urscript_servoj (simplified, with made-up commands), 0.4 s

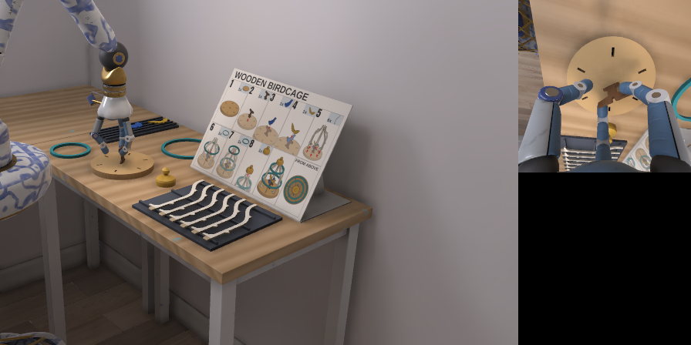R joints -13 21 -11 127 8 32 9, 417 21 860, 0 0 -100, 97 -23 0, 42, tips 0 -29 147, 23 21 147, -25 10 146. Torso joints 506. Base. Camera -319 -1447 1478, 60 70 -38, 78 -63 6
servoj([-0.2248, 0.3721, -0.1902, 2.2181, 0.1369, 0.5595, 0.1642])
rq_move(180)
set_thumb([0.000, -0.029, 0.147])
set_index([0.023, 0.021, 0.147])
set_middle([-0.025, 0.010, 0.146])
set_torso([0.506])
set_base([0.000, 0.000, 0.0000])

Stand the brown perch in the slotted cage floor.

servoj([-0.1997, 0.3698, -0.1670, 2.2220, 0.1205, 0.5559, 0.0775])
rq_move(178)
set_index([0.025, 0.006, 0.145])
set_middle([-0.025, 0.025, 0.147])
